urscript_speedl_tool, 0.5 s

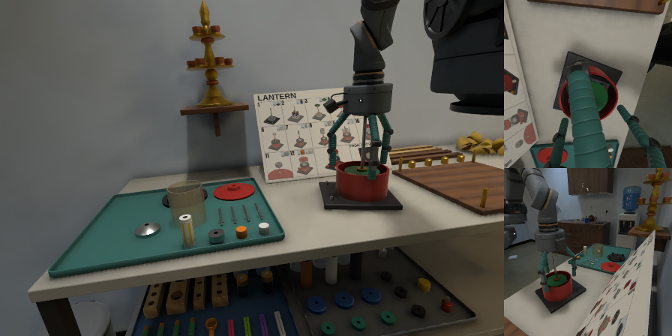R 257 209 594, 0 100 1, 80 0 -60, 128. Base. Camera 286, -2 30 95, 100 7 0

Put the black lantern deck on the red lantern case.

speedl(in_tool([0.000, -0.001, -0.044, 0.00, 0.00, 0.00]), a=5)
rq_move(0)
set_base([0.000, 0.000, 0.000])
